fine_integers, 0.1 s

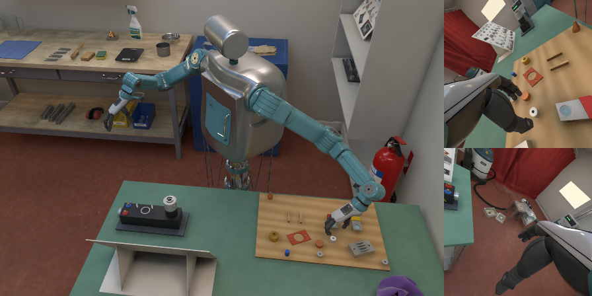R 472 -315 249, 0 0 -100, 100 0 0, 96, tips 15 -12 123, 21 106 124, 4 106 125. L -24 637 89, 0 0 -100, -96 27 0, 55, tips 15 -12 124, 24 -82 126, 6 -82 125. Base. Camera 866 1157 1283, -43 -64 -64, -83 56 -1
47169,-31484,24924,22205,22219,-3,9600,1501,-1200,12308,2122,10562,12426,404,10631,12533,-2433,63690,8928,-19020,24990,6,5497,1515,-1189,12435,2361,-8170,12568,648,-8202,12533,0,0,0

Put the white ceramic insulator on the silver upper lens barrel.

47169,-31485,24923,22205,22219,-4,9600,1500,-1198,12309,2123,10560,12426,403,10630,12534,-2282,63700,7428,-19017,24991,5,4303,1515,-2039,12435,2361,-7370,12568,648,-7352,12533,1,1,-2
